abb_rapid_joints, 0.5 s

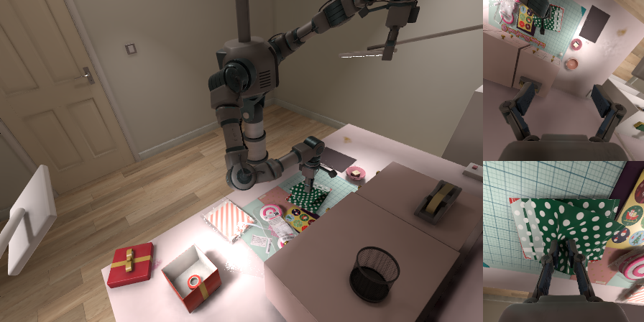R joints 26 37 -57 114 -139 97 -114, 347 -159 53, 0 -2 -100, -11 -99 2, 15. L joints 121 -6 -89 42 -67 110 -127, 520 -51 587, 0 0 -100, 0 100 0, 96. Torso joints 439. Base. Camera 529 -957 817, -44 67 -60, 87 49 -9
T_ROB_R: MoveAbsJ [26.5,36.6,-56.6,114.0,-139.1,96.8,-114.4], vmax, fine, tool0;
T_ROB_R: g_MoveTo 15.4;
T_ROB_L: MoveAbsJ [120.9,-5.9,-89.3,42.4,-67.0,110.0,-127.4], vmax, fine, tool0;
T_ROB_L: g_MoveTo 96.0;
Set_torso [439.1];
Set_base [0.0,0.0,0.0];

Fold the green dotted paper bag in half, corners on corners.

T_ROB_R: MoveAbsJ [26.7,36.7,-56.5,114.4,-138.6,97.3,-114.3], vmax, fine, tool0;
T_ROB_R: g_MoveTo 9.7;
T_ROB_L: MoveAbsJ [120.8,-5.8,-89.3,42.5,-67.0,110.0,-127.4], vmax, fine, tool0;
Set_base [0.0,0.1,0.0];
